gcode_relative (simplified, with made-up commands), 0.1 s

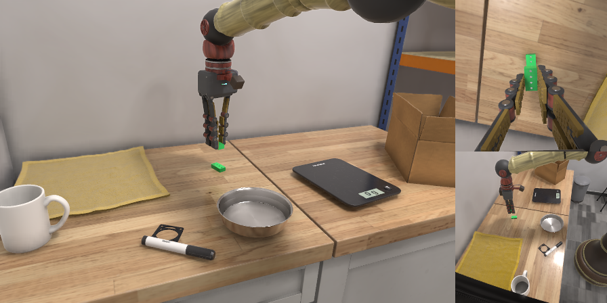R 864 254 87, 3 0 -100, -34 94 -1, 19. Camera 54 485 390, 88 -28 -37, -30 -95 2

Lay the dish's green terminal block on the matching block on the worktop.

G91 G1 X0.4 Y0.1 Z-1.2 A0.0 B0.0 C0.0 S14.6
